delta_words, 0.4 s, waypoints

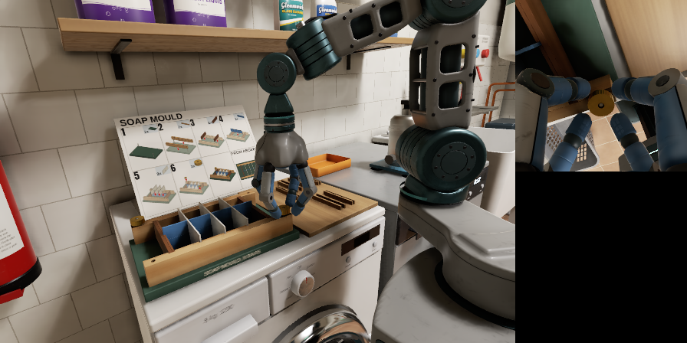R 38 244 521, 1 100 0, 83 -1 -56, 38, tips 0 -28 157, 28 0 157, 0 28 157, -28 0 157. Base. Camera 327, -2 30 95, 100 7 0

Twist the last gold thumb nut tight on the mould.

R down 1 ccw 9 close 1t500502500i498500500m500498500r502500500 B500500500
